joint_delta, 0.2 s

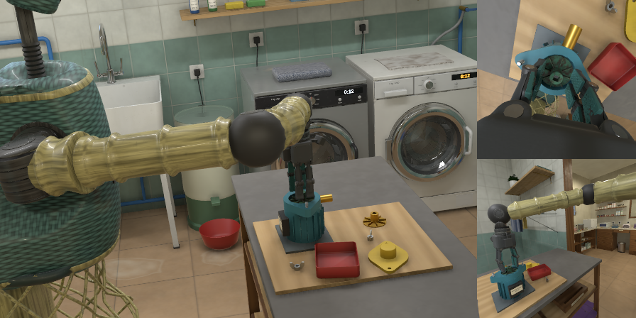R joints 98 14 78 99 97 79 68, 672 149 165, 0 0 -100, 26 -97 0, 48. Torso joints 734. Camera 629 -1586 934, -7 93 -36, 100 4 -9

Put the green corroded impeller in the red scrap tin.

R495498495499493493502500
